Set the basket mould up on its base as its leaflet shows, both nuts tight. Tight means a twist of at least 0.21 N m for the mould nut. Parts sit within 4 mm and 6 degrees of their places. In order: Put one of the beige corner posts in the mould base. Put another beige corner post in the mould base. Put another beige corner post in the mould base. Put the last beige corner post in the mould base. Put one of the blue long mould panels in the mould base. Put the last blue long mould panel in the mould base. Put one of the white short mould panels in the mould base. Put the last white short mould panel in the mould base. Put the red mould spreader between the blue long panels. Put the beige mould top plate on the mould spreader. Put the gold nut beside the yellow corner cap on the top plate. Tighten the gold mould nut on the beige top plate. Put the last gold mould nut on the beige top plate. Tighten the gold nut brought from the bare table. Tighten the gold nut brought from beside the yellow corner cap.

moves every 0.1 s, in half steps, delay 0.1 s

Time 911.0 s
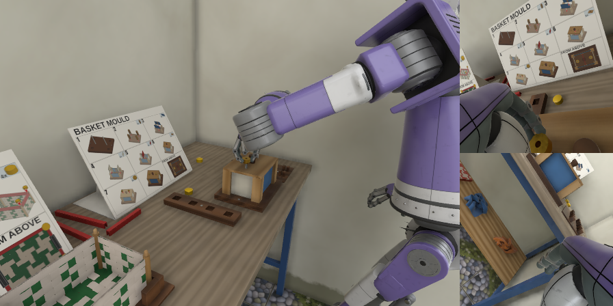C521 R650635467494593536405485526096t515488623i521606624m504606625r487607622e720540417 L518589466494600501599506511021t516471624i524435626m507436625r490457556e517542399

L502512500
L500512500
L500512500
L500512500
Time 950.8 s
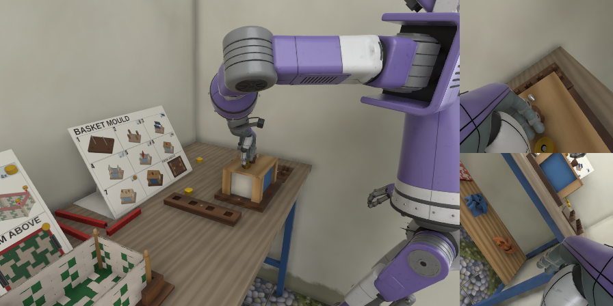C521 R650635467494593536405485526096t515488623i521606624m504606625r487607622e720540417 L517589466499600499471499404033t515478624i524429625m506429625r490459566e508505378

L502500500500442500500
L502500500500438500500
L498500500500434500500
L498500502502430500500
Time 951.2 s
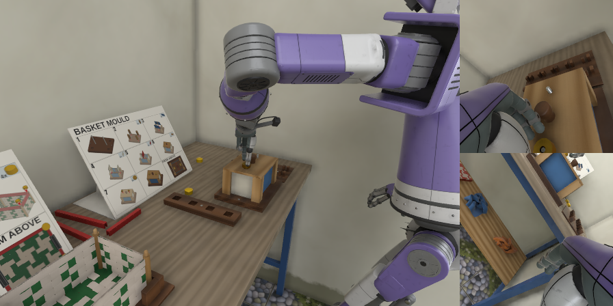C521 R650635467494593536405485526096t515488623i521606624m504606625r487607622e720540417 L518589465500600499511499401033t515478624i524429625m506429625r490459566e508508375

L497498504502414502500
L497498504502396502500
L498498502502390502500e495530572
L500502502500390500500
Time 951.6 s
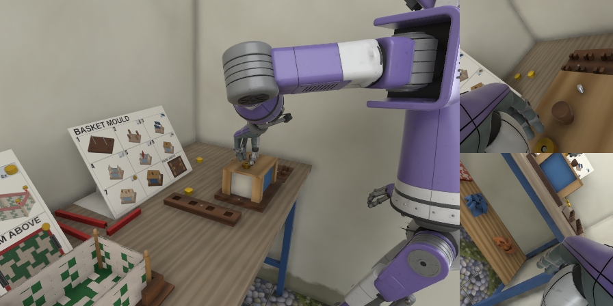C521 R650635467494593536405485526096t515488623i521606624m504606625r487607622e720540417 L517589466500600500568500427033t515478624i524429625m506429625r490459566e508515383

L500510502500388500500
L500518500498396500500e512538598
L502522498498418502500e514530578
L502520498498444502500
